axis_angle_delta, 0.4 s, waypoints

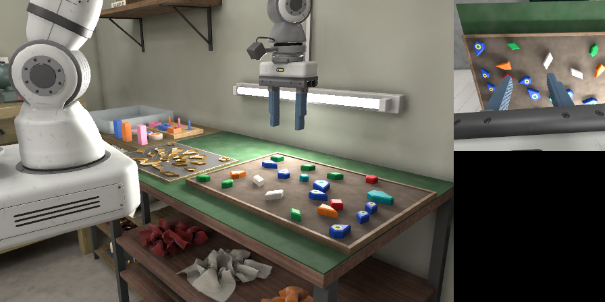R 463 -170 203, 0 0 -100, -19 98 0, 52. Base. Camera -53 -733 355, 53 81 -27, 83 -55 -3

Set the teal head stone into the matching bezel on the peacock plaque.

position: 10.9 7.0 -8.0; rotation: 0.01 -0.01 1.00 11.3; gripper: 3.6
base: 0.0 0.0 0.0
